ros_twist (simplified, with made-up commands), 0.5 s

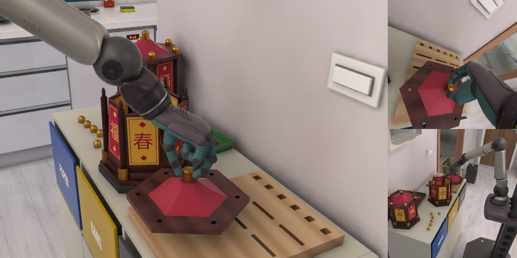R 516 -235 1048, 0 0 -100, 89 -45 0, 13, tips 15 31 124, 24 59 125, 6 60 125, -10 41 57, -22 41 52. Base. Camera 155 -830 1450, 48 77 -42, 85 -52 2

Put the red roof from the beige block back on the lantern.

twist: {linear: {x: 0.006, y: 0.054, z: 0.224}, angular: {x: 0.00, y: 0.00, z: 0.05}}
gripper: {position: 0.000}
thumb: {thumb_x: 0.000, thumb_y: 0.000, thumb_z: 0.000}
index: {index_x: 0.000, index_y: 0.000, index_z: 0.000}
middle: {middle_x: 0.000, middle_y: -0.002, middle_z: -0.001}
ring: {ring_x: -0.002, ring_y: 0.004, ring_z: -0.004}
little: {little_x: 0.000, little_y: 0.000, little_z: 0.000}
cmd_vel: {linear: {x: 0.000, y: 0.000}, angular: {z: 0.000}}
